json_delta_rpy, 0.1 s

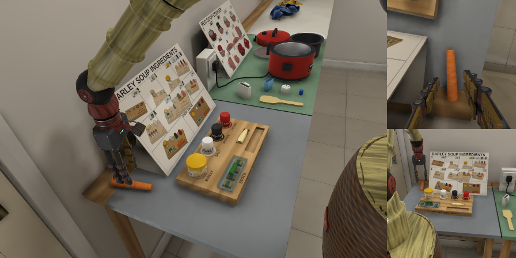R 744 40 76, -1 0 -100, -11 99 0, 48. Camera 343 437 618, 32 -72 -62, -94 -34 -9

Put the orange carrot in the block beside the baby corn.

{"arm": {"position": {"x": 2.2, "y": -0.1, "z": -10.2}}}
